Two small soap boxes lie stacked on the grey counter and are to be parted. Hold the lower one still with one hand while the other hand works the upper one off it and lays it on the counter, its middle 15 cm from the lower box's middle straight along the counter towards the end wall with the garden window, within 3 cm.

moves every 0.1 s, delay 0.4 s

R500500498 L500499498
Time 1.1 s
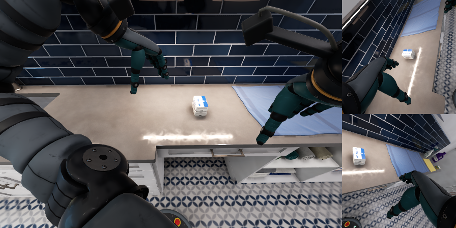C545 R551548291500600500570500572096t515488623i521606624m504606625r487607622l472604602e579510222 L482543325500600500430500429096t515512623i521394624m504394625r487393622l472396602e410528294

hold
Ri501500500r500489501l500498501
Ri502500500m501500500r500458494l502476507
Ri502500500m502500500r502437467l506446496
Rm502500500r503449447l507439468
Rr502477457l505461455
Rl501488464
Rr500500496l500500486
Ri501498501r500500495l500501494 Lr500501500
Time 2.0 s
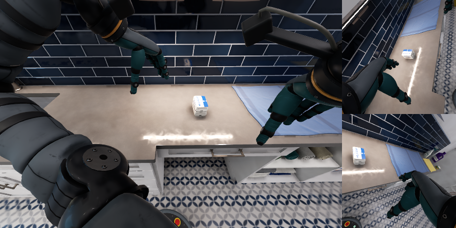C545 R551548291500600500570500572096t515488623i523605624m505606625r488550603l476563606e579510222 L482543325500600500430500429096t515512623i521394624m504394625r487393622l472396602e410528294

R499503503503501501500t500505501i500494501m500495500 L498504505500502500500t500496501i500506501m500506500r500506500l500504502
R497508510506503503500i500494501 L495510516500505499500t500494501i500510501m500510500r500505500l500507504
R494514517510505504500t500504501m500495500 L496515527499509498500t500492501i500507501m500505500r500505500
R492519522513506505500t500506501i500499500m500499500 L502520535498511497500t500494500i500503500m500505500r500505500l500501500
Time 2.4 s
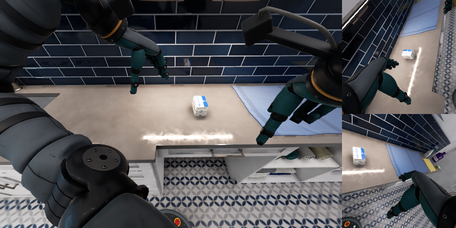C545 R552548291500600500570500572096t515488623i523606624m506606625r490540570l478538563e579510222 L482543325500600500430500428096t515512623i521394624m504394625r487393622l472396602e409528294

R491521525515506506500t500512502i500495501m500496500r500501498l501501498 L512523537499512497500t500489502i500505501l500501501
R492521525515507507500t500503501i500499500m500498500r500501499l501500499 L522521534499513497500t500499500i500501500m500502500r500502500
R492519522514506506500t500497500i500501500 L526518528499512498500r500501500
R493517519513505505500t500494499r500500501l500500501 L526516522499510498500e539542540
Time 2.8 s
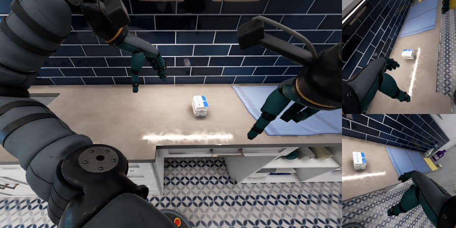C545 R550553297496599511574495567093t515493624i523599625m506601625r490540566l478539560e579513226 L481548335502600498423501436088t515505624i521403626m504401625r488399622l472402606e411538301

R493516517512505505500 L526513518499509497500
R492517519512506505500 L530512517500510497500
R491520523514506506500 L537515518499511497500
R492522525515507506500 L540518518499512498500
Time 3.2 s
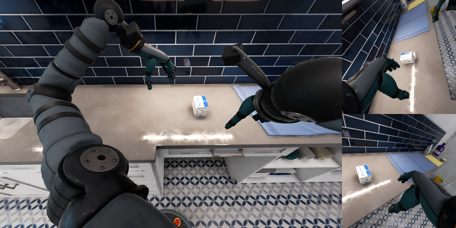C545 R546562309489594533580489558088t515496625i523598626m506599625r490540565l479539559e579518232 L491557349506600494413502451083t515502625i521405626m504404625r488403622l472403606e425553317

R492522525515507506500 L542518517499512497500
R491522525515507506500 L541518516499512497500
R492521526516507506500e489534523 L540519515499513497500
R492521526516507507500e490544521 L539523514499513496500
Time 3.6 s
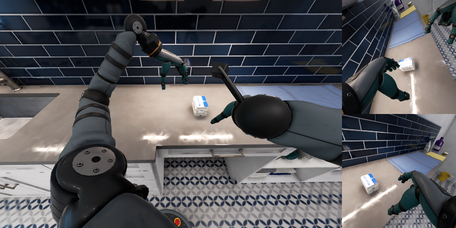C545 R542570320485584552586485548090t515494625i523599626m506599625r490540566l479539560e577526241 L506564358509599490406505466084t515503624i521404626m504404625r488403622l472403606e443561326

R493522525515507507500e487550519 L537526513499512496500
R494518521513506505500e488544514 L528524510500509497500
R496513515510504503500e489535508 L518519507500507498500
R498506507505502502500 L508511503500504498500
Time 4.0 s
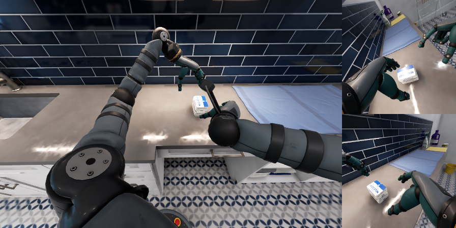C545 R538579333485568571592484535090t515494625i523599626m506599625r490540566l479539560e572540250 L524573365510598486401508486084t515503624i521404626m504404625r488403622l472403606e462562329

R500502501
R500499498501500500500
hold
hold
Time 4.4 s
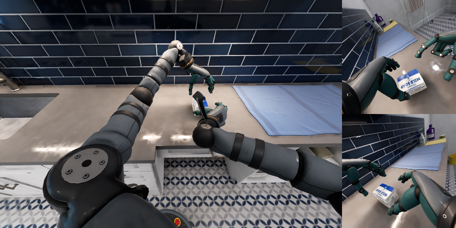C545 R536587343486555583596486525090t515494625i523599626m506599625r490540566l479539560e568555254 L535583369512598482401512499084t515503624i521404626m504404625r488403622l472403606e473561329

R500500499
hold
hold
L499499495
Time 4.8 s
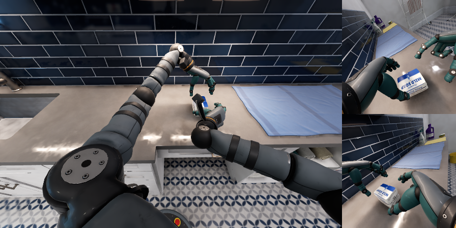C545 R536587343486554583596486525090t515494625i523599626m506599625r490540566l479539560e568555254 L535583370512598483401513499084t515503624i521404626m504404625r488403622l472403606e473561329

hold
hold
L500499497
hold
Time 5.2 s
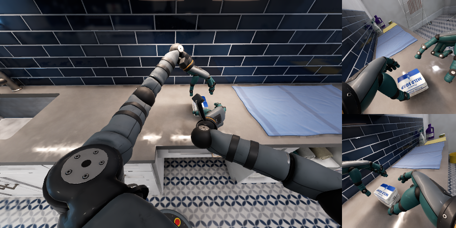C545 R536587343486554583596486525090t515494625i523599626m506599625r490540566l479539560e568555254 L535583369512598483401513499084t515503624i521404626m504404625r488403622l472403606e472562329

R501501499
R501511505e495502503
R500522512e488503507
R500527518500501500500e481506510
R500529520e477509511
R500524518e479510509
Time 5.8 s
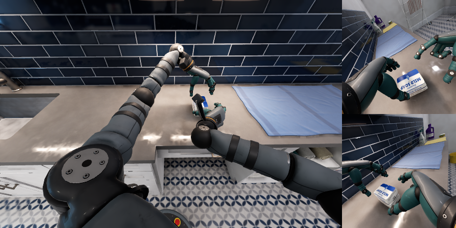C545 R536588344486554583596486525090t515494625i523599626m506599625r490540566l479539560e567556255 L535583369513598483401513499084t515503624i521404626m504404625r488403622l472403606e472562329

R500517515e481509507
R500511511
R500506506
R500502502
